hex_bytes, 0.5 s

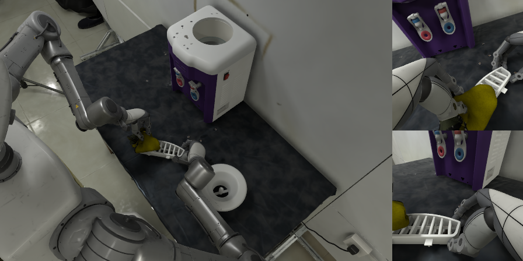R -45 1059 540, -51 82 25, 44 0 90, 34, tips 14 24 134, 26 75 135, 7 74 135, -11 67 131. L -185 1002 592, 15 96 -23, -58 -10 -81, 7, tips 15 -32 136, 25 -54 136, 10 -57 138, -11 -48 130. Base. Camera 1088, 1 85 52, 100 -1 0

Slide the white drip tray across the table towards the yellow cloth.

800800800800800800D0D7F380080080080080080080080080080080083D8C6975800800800FFF800800800800800800800800800800800800800800800
